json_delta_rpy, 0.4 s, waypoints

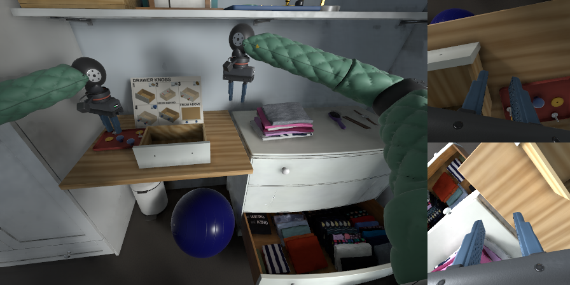R 767 -295 281, -3 1 -100, 61 79 -1, 40. L 788 197 198, 4 -1 -100, 53 85 1, 30. Base. Camera 149 -24 533, 78 -22 -58, -27 -96 0

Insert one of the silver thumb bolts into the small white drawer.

{"right": {"position": {"x": 3.3, "y": 50.0, "z": -12.6}, "rotation": {"roll": -0.6, "pitch": 0.7, "yaw": -25.3}}, "left": {"position": {"x": 118.0, "y": 42.7, "z": -43.0}, "rotation": {"roll": 1.4, "pitch": -0.7, "yaw": -23.8}}, "base": {"forward": 0.0, "left": 0.1, "turn_left": 0.0}}
